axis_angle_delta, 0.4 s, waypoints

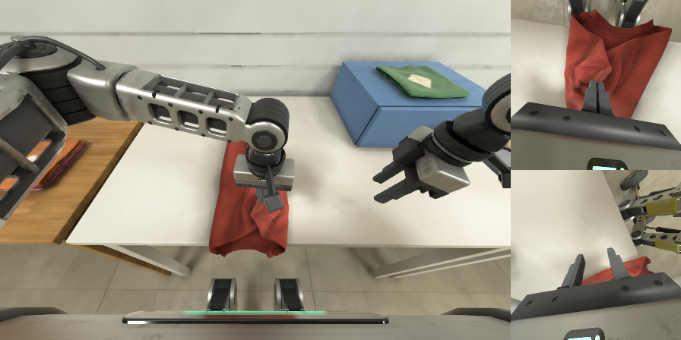R 310 -266 912, 7 19 -98, -93 36 0, 42. L 320 -18 854, 0 0 -100, 11 99 0, 2. Base. Head 0 52. Camera 116 0 1216, 62 0 -78, 0 -100 0

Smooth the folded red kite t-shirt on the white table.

right position: 0.0 0.0 0.0
left position: 0.0 0.6 0.1; rotation: 0.75 0.30 -0.59 0.1; gripper: 0.5
base: 0.0 0.0 0.0
